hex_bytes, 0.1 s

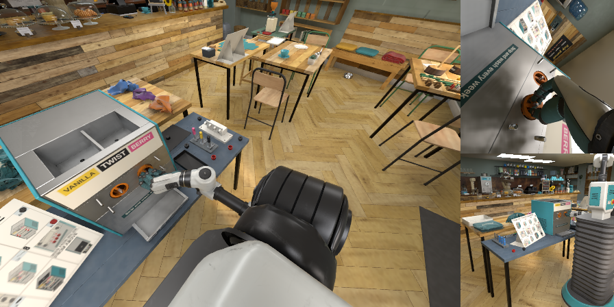R -297 495 314, -82 0 57, -57 -4 -82, 11, tips 15 34 124, 23 60 125, 7 61 125, -10 40 66, -21 39 59. Base. Head -54 49. Camera 1455, 2 76 64, 100 -2 0

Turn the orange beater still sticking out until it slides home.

8048018048007F987AD98800800800800800800800800800800800800800800800800800800800800
